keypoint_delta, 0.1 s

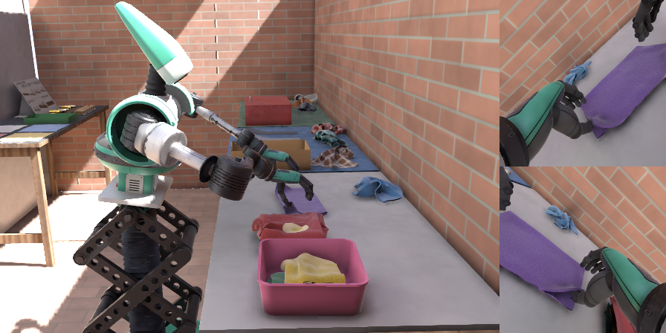R 148 546 1559, 33 94 7, 92 -34 18, 55, tips 15 12 124, 21 82 125, 4 82 125, -12 81 122, -28 86 109. L 130 549 1793, 32 94 -7, -92 33 19, 39, tips 15 -20 124, 21 -74 125, 4 -74 126, -12 -75 122, -27 -77 109. Base. Camera 600, -1 27 96, 100 2 0

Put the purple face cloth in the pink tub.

R500477502466508493515500506t500487500i500512500m500512500r500514499l501508498 L496478504487502502497503499t500500500i500500500m500500500r500500500l500500500 B500500500
